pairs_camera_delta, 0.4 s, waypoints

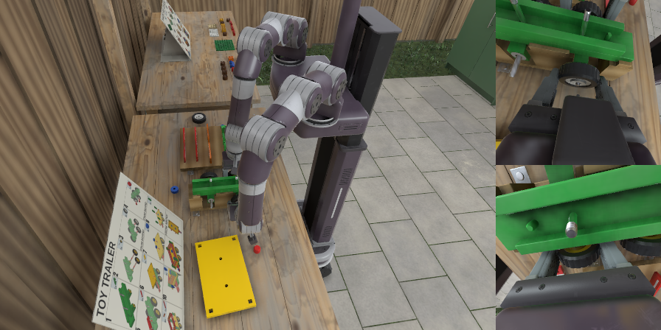R -45 47 1215, -3 68 73, -99 9 -13, 67. L -25 136 1122, -13 -10 99, 99 -9 12, 67. Base. Camera 1693, 3 -72 -69

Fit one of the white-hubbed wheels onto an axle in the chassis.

R: position x=+0 y=+0 z=+0 rotation rx=-0.2 ry=+0.2 rz=+0.1 grip=-10 | L: position x=-1 y=-5 z=+5 rotation rx=+0.1 ry=+0.0 rz=+0.0 grip=-10 | base forward=+0 left=+0 turn_left=+0.0
